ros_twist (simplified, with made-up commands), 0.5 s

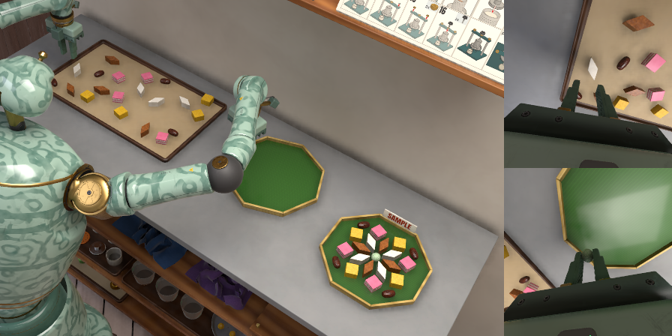R 577 -438 92, -1 1 -100, -35 -94 -1, 19. L 661 243 98, 0 0 -100, -5 -100 0, 31. Base. Camera -581 -902 1377, 63 23 -74, 43 -90 8

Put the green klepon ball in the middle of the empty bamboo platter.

right_twist: {linear: {x: 0.002, y: -0.183, z: -0.001}, angular: {x: 0.00, y: 0.01, z: -0.20}}
right_gripper: {position: 0.017}
left_twist: {linear: {x: 0.014, y: -0.010, z: -0.001}, angular: {x: 0.00, y: 0.00, z: 0.00}}
left_gripper: {position: 0.031}
cmd_vel: {linear: {x: 0.000, y: 0.000}, angular: {z: 0.000}}
